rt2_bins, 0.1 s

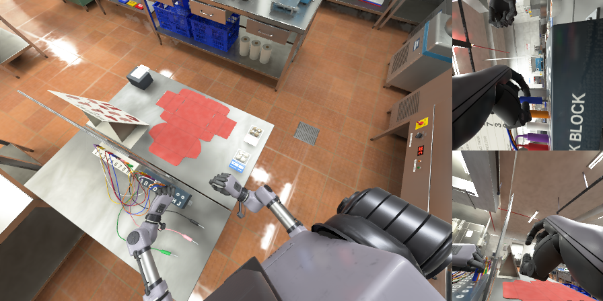R 334 -34 175, 73 63 -28, 44 -10 89, 8, tips 15 30 108, 22 63 109, 5 43 74, -11 40 66, -27 38 60. L 465 157 96, 88 -24 -41, 7 92 -39, 0, tips 11 -36 107, 22 -56 109, 5 -46 63, -12 -43 56, -28 -41 51. Base. Head -34 69. Camera 206 -31 861, 30 -20 -93, -57 -82 0

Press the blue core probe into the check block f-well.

0 128 128 128 128 128 128 233 128 128 128 128 128 128 128 128 128 128 128 128 128 128 128 128 128 126 128 128 128 254 128 128 128 128 128 128 128 128 128 128 128 128 128 128 128 128 128 128 128 128
